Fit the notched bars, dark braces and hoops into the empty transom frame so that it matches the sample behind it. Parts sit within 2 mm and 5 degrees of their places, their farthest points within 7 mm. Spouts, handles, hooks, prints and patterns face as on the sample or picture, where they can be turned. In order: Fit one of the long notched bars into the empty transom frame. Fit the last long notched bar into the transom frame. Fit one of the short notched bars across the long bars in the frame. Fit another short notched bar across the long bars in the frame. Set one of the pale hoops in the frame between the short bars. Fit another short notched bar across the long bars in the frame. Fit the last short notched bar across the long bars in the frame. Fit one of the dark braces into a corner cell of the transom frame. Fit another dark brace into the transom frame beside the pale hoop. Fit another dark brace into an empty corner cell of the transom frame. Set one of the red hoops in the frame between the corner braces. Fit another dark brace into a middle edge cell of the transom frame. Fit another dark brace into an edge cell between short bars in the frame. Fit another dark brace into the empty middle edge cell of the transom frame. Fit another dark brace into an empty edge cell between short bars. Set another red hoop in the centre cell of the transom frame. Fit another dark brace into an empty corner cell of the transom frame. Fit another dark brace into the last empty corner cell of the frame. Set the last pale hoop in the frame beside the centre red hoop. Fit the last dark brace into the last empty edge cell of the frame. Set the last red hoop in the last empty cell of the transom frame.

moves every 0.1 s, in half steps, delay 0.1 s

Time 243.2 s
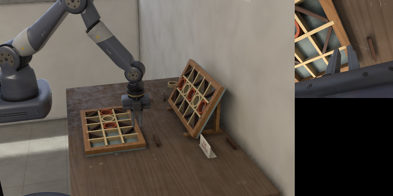C523 R490666575500600500599500513017e438541585

R564508463499488498500
R546512472499492498500
R529512484499494498500
R510506493
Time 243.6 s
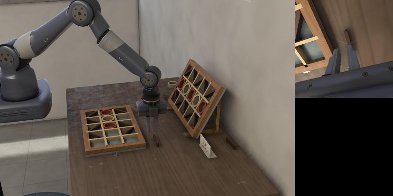C523 R503669568501600500598499522017e444551581

hold
R500498500
hold
R500502500500500500505
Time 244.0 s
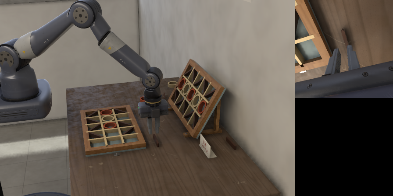C523 R504669568501600500597499522017e445553580

R504516501499500502500
R510532499499502502500
R508538500
R504532499
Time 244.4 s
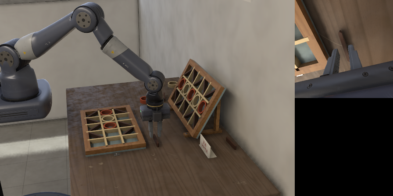C523 R506674568500600500598501522022e447557581

R500524500
R498516501
R498506501
hold
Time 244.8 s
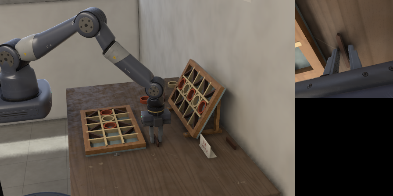C523 R507679568500600500598500522022e449561580

hold
hold
hold
R498498501500500500478
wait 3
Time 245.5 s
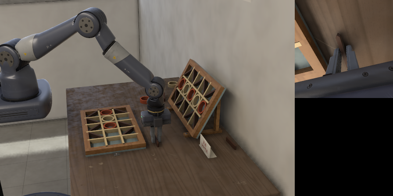C523 R507679568500600500598500522010e449561580

hold
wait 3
R498482501
R494466500500502500500
R467456495500508500500
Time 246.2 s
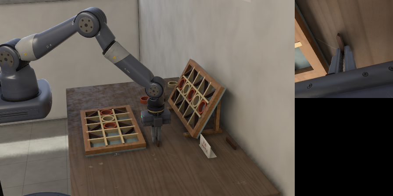C523 R507678568500600500598500522007e448560580

R439458490500516500500
R411468486500528500500
R391480483500540500500
R382488481500548500500
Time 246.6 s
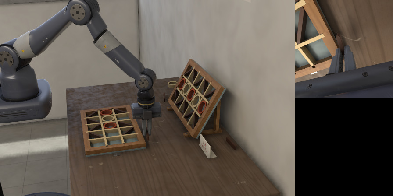C523 R495670566500600500600500509007e441548579

R381494482500552500500
R381498482500552500500
R385500483500550500500
R398502485500542500500
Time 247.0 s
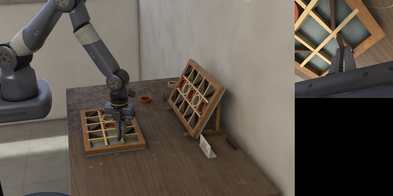C523 R469669561501600500596499472007e431536575

R418506488501530502500
R440508492501520502500
R463510494500512500500
R482506497
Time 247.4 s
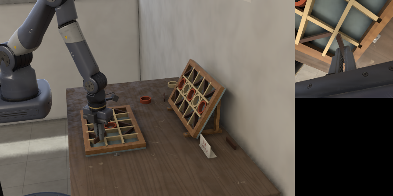C523 R451670558501600500586500449007e425532570

hold
hold
hold
hold
R500506500
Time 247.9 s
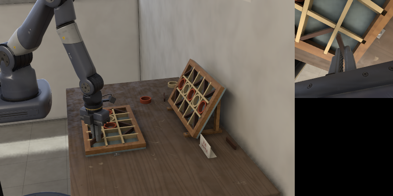C523 R449671558501600500585499447007e425532569

R500510500
R500512500
R500510500
hold
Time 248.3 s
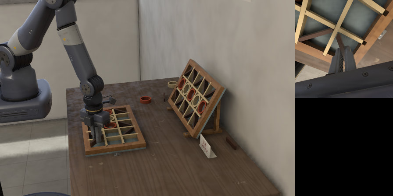C523 R449673558500600500585500447007e426534569

hold
R500504500500498500500
R500508500500494500500
R500514500500492500500
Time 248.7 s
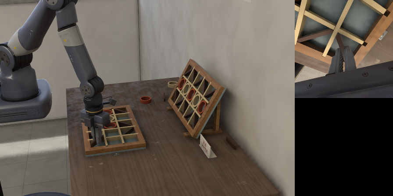C523 R449674558500600500585499447007e427535568

R498518501500492500500
R498522499
R498524499
R499522498500496500500
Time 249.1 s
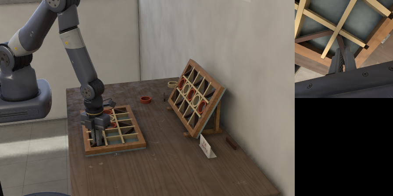C523 R449676558500600500587500451007e429537568

R499516498
R499516498500500500500
R499514498500504500500
R499512498500500500500
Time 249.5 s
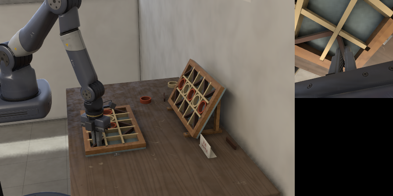C523 R449678558500600500587500451007e430538567

R499510498498494501500
hold
hold
R499504498500496500513
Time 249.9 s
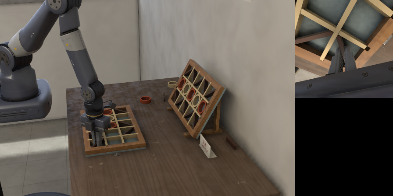C523 R449678558500600500587500451007e430538567

R499500498
hold
hold
hold
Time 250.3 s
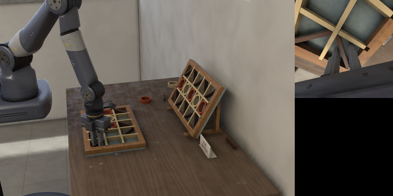C523 R449678558500600500588500452020e430538567

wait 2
R498486501
R498472501
R498462501
R500456500
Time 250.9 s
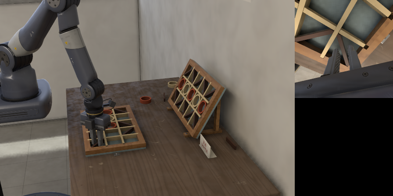C523 R449675558500600500588500452020e428536568

R500462500
R498474501
R498486501
hold
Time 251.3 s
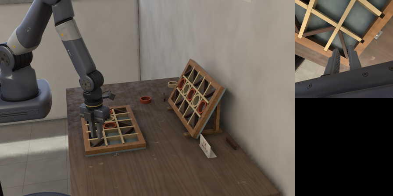C523 R449667558500600500588500452020e423530570

R500500500
hold
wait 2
B503500500
B513500500
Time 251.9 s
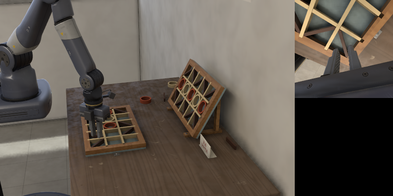C523 R449667558500600500588500452020e422529571

B526500500
B539499501
B549499501
B556499500
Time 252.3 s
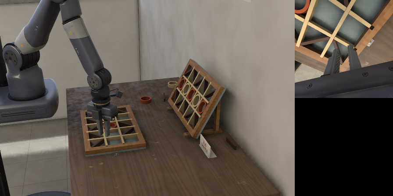C523 R459666560501600500588499452020e433529573

B560500500
B561500501
B557500501
B551499500
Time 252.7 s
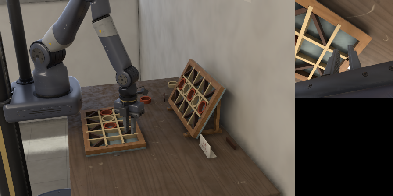C523 R484667566500600500588500452020e458529578

B541499500
B531499500
B517500500
hold
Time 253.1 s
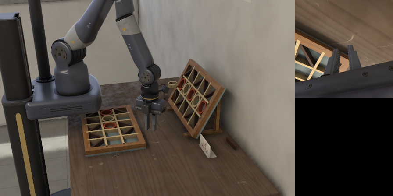C523 R503667570500600500588500452020e476529582

hold
hold
hold
hold
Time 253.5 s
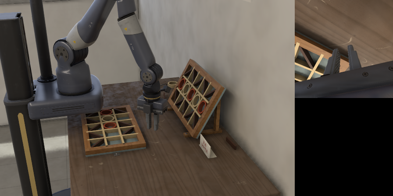C523 R503667570500600500588500452020e477529583

hold
hold
R512482497499496498496
R529466492499490496500
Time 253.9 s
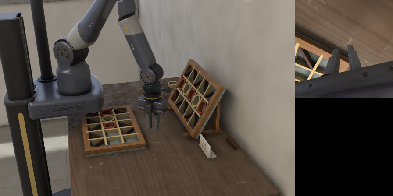C523 R504666570500600500588500453019e477529583

R555464480496484493500
R583470470495480491500
R598478464497474488500
R607484459496470487500
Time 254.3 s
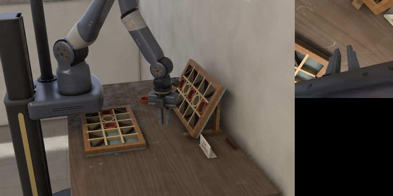C523 R518659565506600498593494465016e476528584

R609490461496468487500
R607494468496466485500
R606496472498466484500
R600498478498470486500
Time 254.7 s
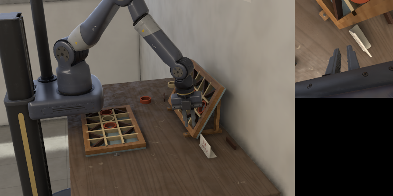C523 R543657558517599498598483490016e482534582

R594502486500474485500
R586506494501476487500
R578512503501478487500
R574518512501480489500
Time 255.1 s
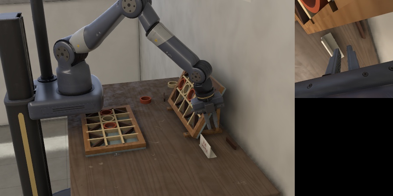C523 R563658555526597503596474509016e490544579

R565524517500484492500
R554530520500486492500
R538530518502490493500
R522526512501492496500
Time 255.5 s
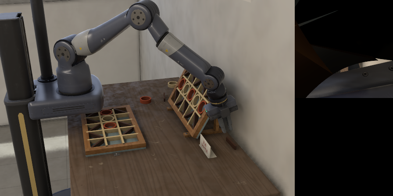C523 R577664559531595507593468521016e497555579

R510520507
R504512505499498498500
R499506502
hold
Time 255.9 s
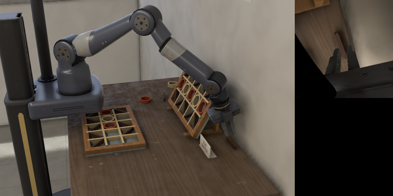C523 R579668561532594508591467523016e499560580

R498498501
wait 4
R496496501
hold
hold
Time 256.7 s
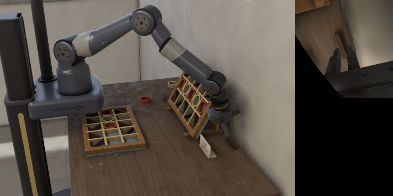C523 R579668561532594508591467523016e499560580

hold
R503520497502496499500
R507540494501494498500
R507542494
R504532499
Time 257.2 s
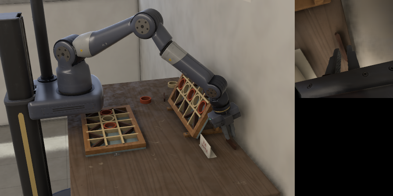C523 R580673560532594509591466525016e500564578

R500522500
R498516501
hold
hold
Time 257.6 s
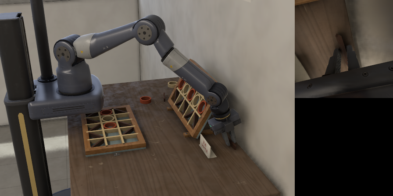C523 R581679560533594510590466526016e502569578

hold
R498498501500500500484
hold
hold
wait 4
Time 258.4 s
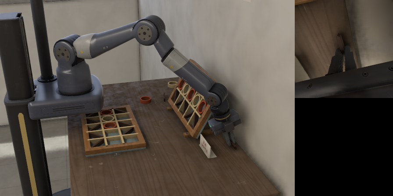C523 R581679560533594509590466526007e502569578

hold
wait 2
R498490501
R498478501
R496462499
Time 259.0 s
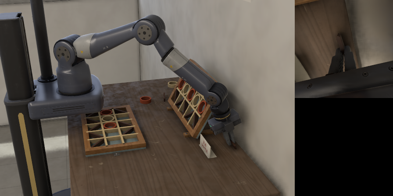C523 R581678560533594509590466526007e502569578

R493452498500502500500
R484442494501512502500
R473440487499524504500
R467446470500534506500
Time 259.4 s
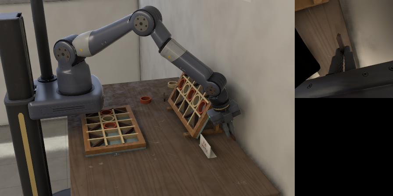C523 R578667559533594507592467520007e499561579

R459454458500540506500
R437468462500546506500
R418480473500552508500
R413488487500554508500
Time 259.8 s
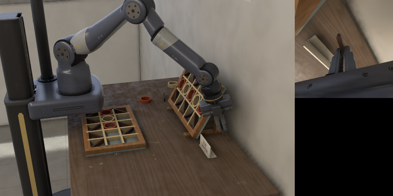C523 R567659551529596497595471489007e493549578

R419496500502554508500
R419500508504554507500
R424500509504552507500
R424500511504552507500
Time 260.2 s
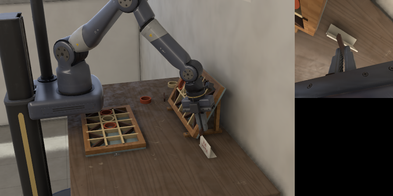C523 R549658551521597489584477451007e486540580

R425500513504552507500
R425502515506554507500
R422502518508558506500
R420502519507558504500
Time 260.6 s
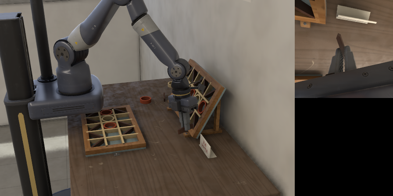C523 R533658553511599487559483421007e482534582

R416504520507558504500
R419504521507558504500
R417504522509560504500
R415506524509558502500
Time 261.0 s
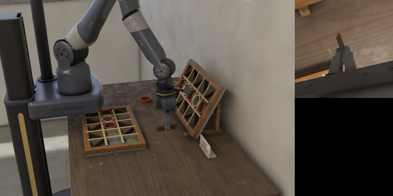C523 R515659558503599489519489402007e477529582

R413508525508558500500
R407512524508558500500
R405514525508558500500
R415520522508550498500
